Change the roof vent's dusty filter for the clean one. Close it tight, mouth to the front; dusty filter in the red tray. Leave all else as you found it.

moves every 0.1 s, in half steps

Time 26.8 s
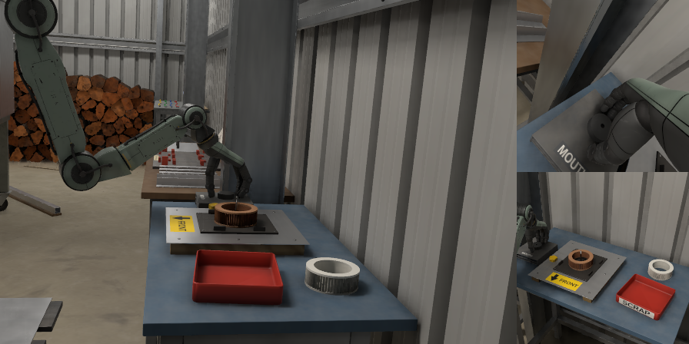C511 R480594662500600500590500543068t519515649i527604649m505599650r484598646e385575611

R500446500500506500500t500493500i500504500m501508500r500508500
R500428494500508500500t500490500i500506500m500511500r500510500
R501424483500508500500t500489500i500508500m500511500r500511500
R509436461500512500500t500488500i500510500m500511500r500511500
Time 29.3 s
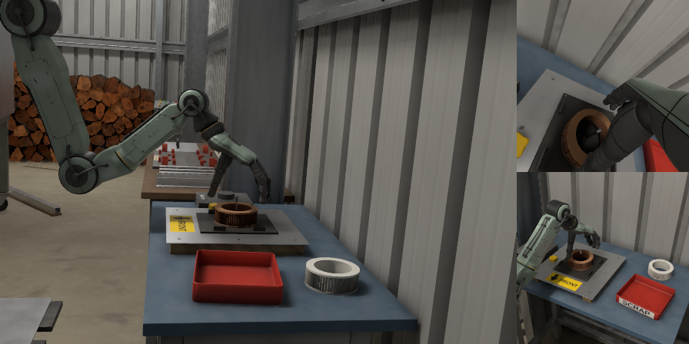C511 R492581599500600500599500490115t519487648i527625649m505625650r484626646e391574598

R498534501
R500538503
R501532502
R500520500
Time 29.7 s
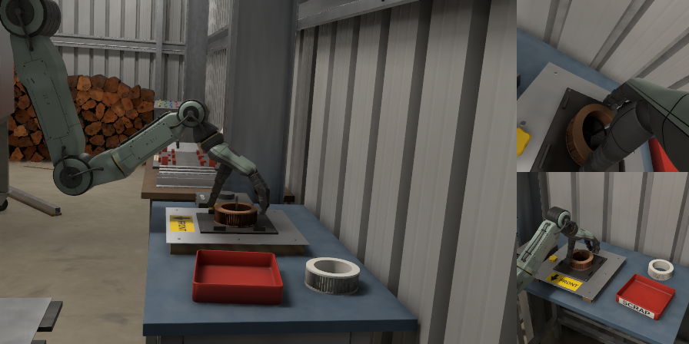C511 R492589599500600500599500490115t519487648i527625649m505625650r484626646e387575599

R500510500
hold
hold
Rt500501501i500498501m500498500r500499500
Rt500504501i500495501m500495500r500496500
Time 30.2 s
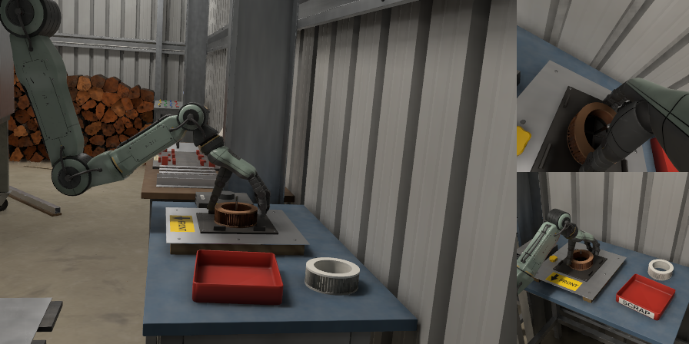C511 R492590599500600500599500490115t519487648i527625649m505625650r484625646e387575598

Rt500508501i500492501m500492500r500492500
Rt501501500i500494500m500490500r500490500
Rt501506502i500502499m500501500r500496500
Rt501514504i500499500m500502500
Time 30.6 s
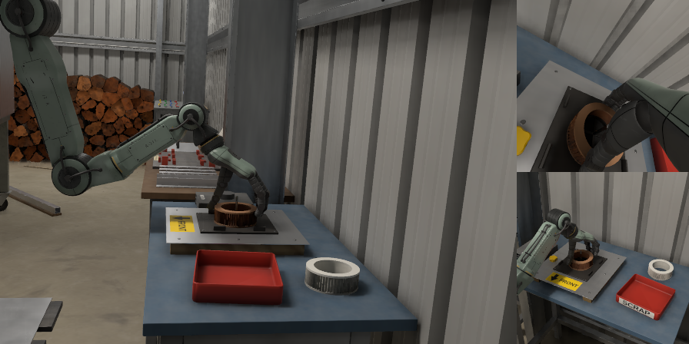C511 R492590599500600500599500490111t520488647i527618651m505617650r484616646e387575599

Rt500521505i500497502m500500501
Rt499516504i500491503m500495501
Ri500489503m500493501
Rm500493500
